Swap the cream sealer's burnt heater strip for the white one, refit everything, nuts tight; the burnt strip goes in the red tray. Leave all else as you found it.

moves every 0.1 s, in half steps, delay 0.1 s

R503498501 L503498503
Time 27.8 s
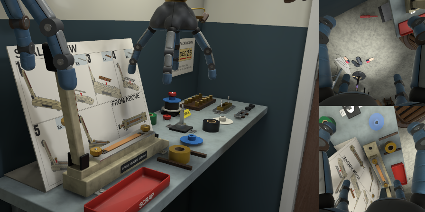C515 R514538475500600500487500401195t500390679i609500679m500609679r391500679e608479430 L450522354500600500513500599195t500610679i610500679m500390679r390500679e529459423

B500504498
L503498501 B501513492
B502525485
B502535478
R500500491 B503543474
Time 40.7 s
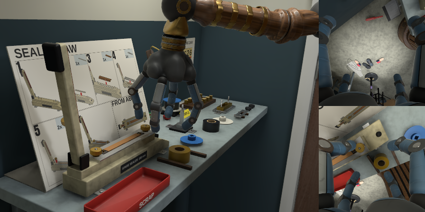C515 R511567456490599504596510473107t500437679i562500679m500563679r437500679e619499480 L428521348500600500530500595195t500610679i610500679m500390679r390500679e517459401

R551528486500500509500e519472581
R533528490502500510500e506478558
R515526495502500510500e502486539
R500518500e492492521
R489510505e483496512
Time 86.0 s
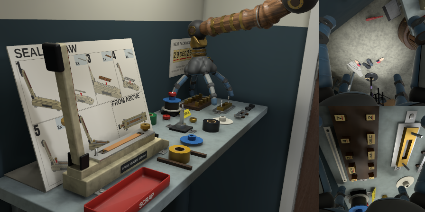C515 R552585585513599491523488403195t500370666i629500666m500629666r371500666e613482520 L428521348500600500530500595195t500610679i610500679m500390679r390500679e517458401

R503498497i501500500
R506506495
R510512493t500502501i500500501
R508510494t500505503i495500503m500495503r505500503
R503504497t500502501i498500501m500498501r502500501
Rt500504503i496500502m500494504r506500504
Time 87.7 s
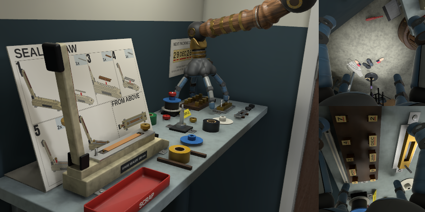C515 R552587585513599492524489403195t500381673i608500677m500609677r383505674e612482520 L428521348500600500530500595195t500610679i610500679m500390679r390500679e517458401

Ri508500497m500508497
Rr502495501
Rt500503501m500502499r503494501
Rt500504502r504494502
R503498497t500505502
R503494497r506495503
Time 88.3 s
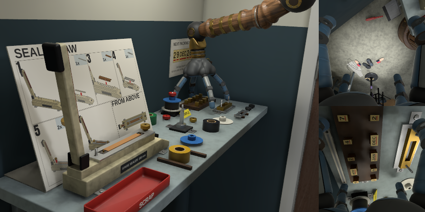C515 R551587586513599492524490403195t500380673i617500674m500618674r379501672e612482520 L428521348500600500530500595195t500610679i610500679m500390679r390500679e517458401

R503492497t500505502r507495503
R503490497t500505502r507496503
Rt500504502r506497503
Rr505499502
Rr503500502
Rt500501501r503501501
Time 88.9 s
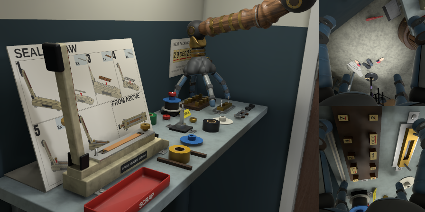C515 R551585585513599492524489404195t500385675i617500674m500618674r384497675e612482520 L428521348500600500530500595195t500610679i610500679m500390679r390500679e517458401

Rt500497498i503500498m500502498r499502499
Rt500490493i509500494m500508494r491502494
Rt500485489i512500492m500511492r486502490
Rt500489492r486502490
Rt500496497r493501495
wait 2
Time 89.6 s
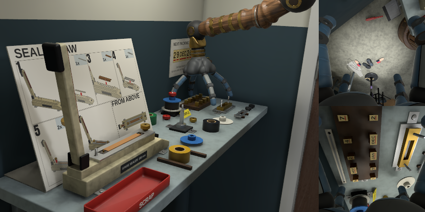C515 R551585585513599492524488404195t500370665i629500666m500629666r371500665e612482521 L428521348500600500530500595195t500610679i610500679m500390679r390500679e517459401

Rr500500501
hold
R506508493500502500500
R508518488500504500500r501500500
R506514489
R504506494
hold
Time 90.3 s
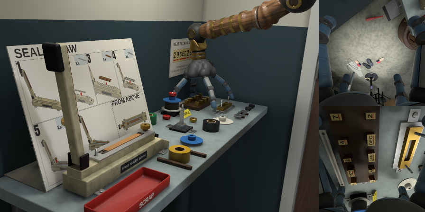C515 R552588584513599491522489403195t500370665i630500666m500629666r371500666e612482520 L428521348500600500530500595195t500610679i610500679m500390679r390500679e517458401

hold
Rt500501501
hold
Rt500503503i497500502m500497502r503500502
Rt500506505i495500504m500495504r505500504
R502498495i495500504
R502498495t500507505i493500505m500495504r505500504
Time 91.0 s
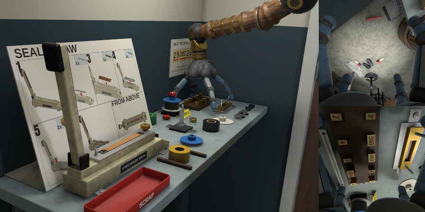C515 R552588584513599493522490403195t500371667i627500668m500627668r371500667e612483519 L428521348500600500530500595195t500610679i610500679m500390679r390500679e517458401

Rt500507504m500495503r507500504
Rt500506502i494500503
R503500492t500508503i492500503m500493503r510500504
Ri493500503
R504500494t500506503r508499504
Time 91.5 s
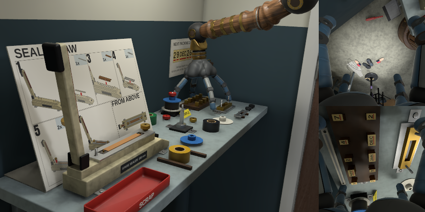C515 R552588584512599493522490403195t500376670i618500673m500620672r376501670e612483519 L428521348500600500530500595195t500610679i610500679m500390679r390500679e517458401

Rm500498501
Rr505498503
Rm500499501r506498503
hold
Rt500506503i498500501m500498501r507498503
R504500494
R505498496
R505496498r506497503
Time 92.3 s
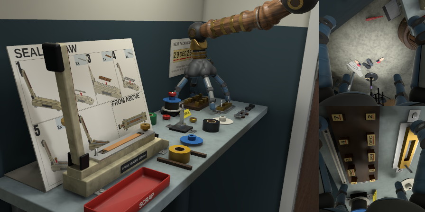C515 R552587585512599492522490403195t500378671i613500676m500614675r379502671e613483519 L428521348500600500530500595195t500610679i610500679m500390679r390500679e517458401

R504494498m500501500r505497503
R503492497t500504502i501500499m500502499r504497502
R503492497t500502501i502500499m500503499r503498502
R503490497t500502501i505500498r503499502
R501490497t500501501m500502499
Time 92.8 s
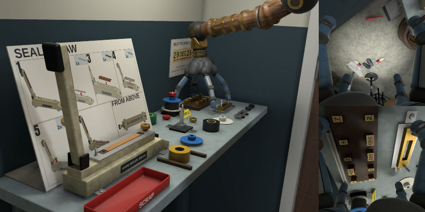C515 R553586585513599491522489403195t500381672i614500675m500616674r380500673e613483519 L428521348500600500530500595195t500610679i610500679m500390679r390500679e517458401

Rm500502499r501500500
Rt500498499i504500498m500504498r498500499
R503496497t500498499r497500499
hold
R503494497m500501500
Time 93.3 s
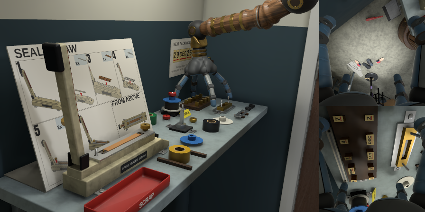C515 R553585585513599491522488403195t500380672i620500673m500620672r380500673e613482519 L428521348500600500530500595195t500610679i610500679m500390679r390500679e517458401

R503482497501500502500
R504466494504502505500
R516452486505510506500
R530448478505520506500
R540456471506542504500
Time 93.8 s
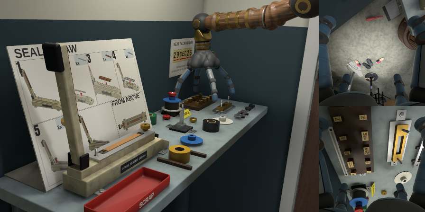C515 R555577583509599494517492402195t500379672i620500673m500621672r379500673e618486514 L428521348500600500530500595195t500610679i610500679m500390679r390500679e517458401

R543466468503564503500t500498498i503500498m500502498r498500498
R532480473500578500500t500492494i508500494m500508494r492500494
R520490480498586495500t500487490i514500491m500514491r486500491
R504498485496590491500t500487489i515500491m500515491r485500491
R491502491495588489500e483494516
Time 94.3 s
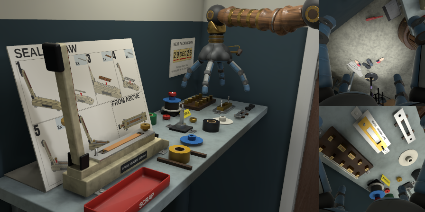C515 R562571577504600491451494413195t500369664i631500666m500631666r369500666e622494499 L428521347500600500530500595195t500610679i610500679m500390679r390500679e517458401

R479506496495582489500e481486535
R472510501492574488500
R468520501493560490500
R469528499495544494500
R479530498496526495500
